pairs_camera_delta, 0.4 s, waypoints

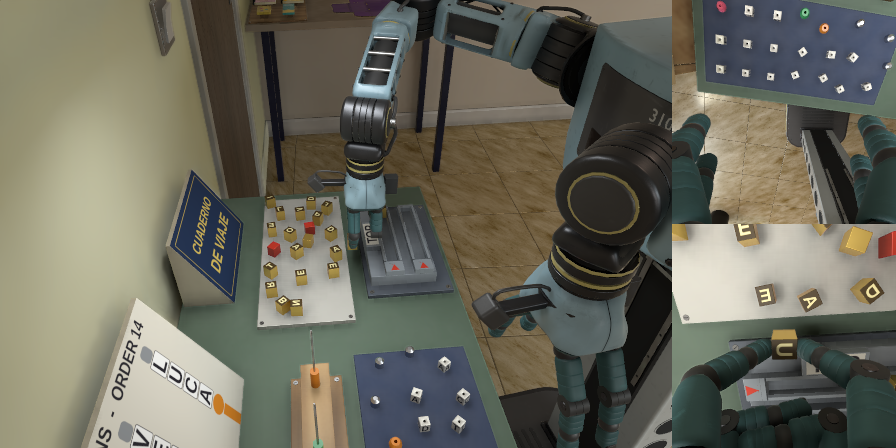R 48 21 871, 1 79 61, -2 -61 79, 15, tips 19 -15 131, 19 16 131, -19 -19 81, -19 12 105. L 202 145 476, 3 78 62, -21 -60 77, 112, tips 19 66 131, 19 -66 131, -19 -66 131, -19 66 131. Base. Camera 1504, -3 -79 -62

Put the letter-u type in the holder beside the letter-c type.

R: position x=+29 y=-53 z=+64 rotation rx=-0.8 ry=-44.6 rz=-35.8 grip=-15 thumb thumb_x=+0 thumb_y=+5 thumb_z=-2 index index_x=+0 index_y=-8 index_z=-3 middle middle_x=+0 middle_y=-2 middle_z=+4 ring ring_x=+0 ring_y=+8 ring_z=-10 | L: position x=+0 y=+0 z=+0 rotation rx=-0.1 ry=+0.0 rz=+0.0 | base forward=+0 left=+0 turn_left=+0.0
